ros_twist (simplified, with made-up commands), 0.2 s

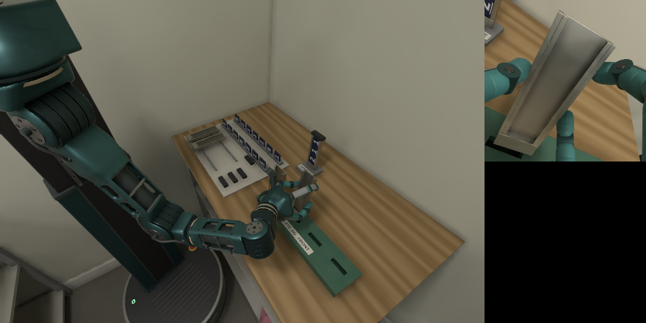R 447 397 1004, 26 93 -25, 96 -25 8, 59, tips 0 -43 152, 30 18 151, -31 18 151. Base. Camera 616 -28 1551, -52 51 -69, 73 68 -5

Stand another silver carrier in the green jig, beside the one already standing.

twist: {linear: {x: -0.006, y: -0.003, z: -0.027}, angular: {x: -0.02, y: 0.00, z: -0.02}}
gripper: {position: 0.043}
thumb: {thumb_x: 0.000, thumb_y: 0.000, thumb_z: 0.000}
index: {index_x: 0.000, index_y: 0.000, index_z: 0.000}
middle: {middle_x: 0.000, middle_y: 0.000, middle_z: 0.000}
cmd_vel: {linear: {x: 0.000, y: 0.000}, angular: {z: 0.00}}
